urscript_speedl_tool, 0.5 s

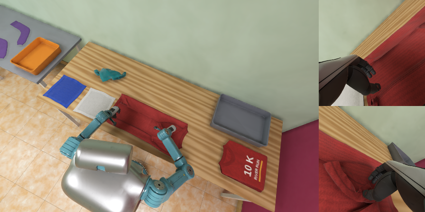R 187 1268 384, 0 100 0, 78 -1 63, 32, tips 15 23 125, 21 70 125, 4 70 125. L -250 1224 508, 2 100 5, -36 5 -93, 29, tips 15 -25 124, 21 -69 126, 4 -69 125. Base. Camera 1296, 7 90 44, 100 -8 0

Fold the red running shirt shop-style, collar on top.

speedl(in_tool([-0.001, -0.002, 0.005, 0.00, 0.00, 0.00]), a=5) # right
rq_move(208) # right
set_thumb([0.000, 0.016, 0.000]) # right
set_index([0.000, -0.015, 0.000]) # right
set_middle([0.000, -0.014, 0.000]) # right
speedl(in_tool([0.000, 0.000, 0.000, 0.00, 0.00, 0.00]), a=5) # left
rq_move(177) # left
set_thumb([0.000, 0.000, 0.000]) # left
set_index([0.000, 0.000, 0.000]) # left
set_middle([0.000, 0.000, 0.000]) # left
set_base([0.000, 0.000, 0.000])
